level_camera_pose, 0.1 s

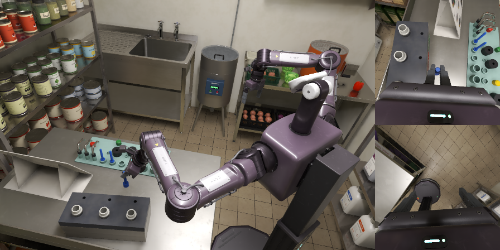R 412 754 1199, 0 100 0, 82 0 57, 110. L -231 874 711, -58 82 6, 11 0 99, 11. Base. Camera 1109, 4 63 78, 100 -6 0
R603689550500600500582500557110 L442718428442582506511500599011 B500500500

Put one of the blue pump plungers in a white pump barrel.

L446715415443582501502500600007
